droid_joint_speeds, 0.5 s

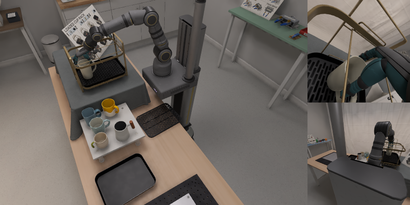R joints 8 11 -3 95 -12 37 19, 552 -106 371, 3 -2 -100, 92 -39 3, 81, tips 13 -10 103, 18 88 105, 3 88 105. Torso joints 585. Base. Camera 640 958 1095, -32 -59 -74, -88 48 -1

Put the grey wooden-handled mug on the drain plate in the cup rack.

[0.06, 0.00, 0.04, -0.29, 0.14, 0.33, -0.20, 0.00, 0.000, 0.000, 0.000, 0.000, 0.000, 0.000, 0.000, 0.000, 0.000, 0.000, 0.000, 0.000, 0.000]
